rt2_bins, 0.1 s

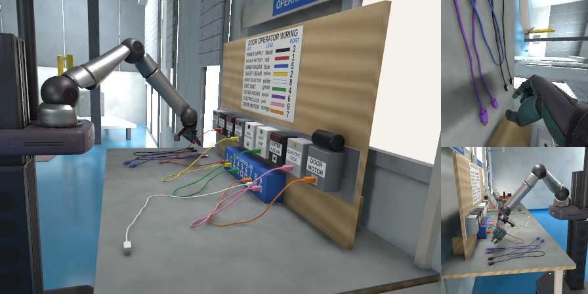R 617 358 71, 66 31 -68, -42 91 0, 17, tips 15 25 125, 15 69 125, 6 43 74, -10 40 66, -22 39 59. Base. Camera 228 -1167 392, 32 93 -21, 95 -31 6

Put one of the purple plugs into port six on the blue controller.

0 133 130 118 128 128 125 211 128 128 128 128 128 128 128 128 128 128 128 128 128 128 128 128 128 128
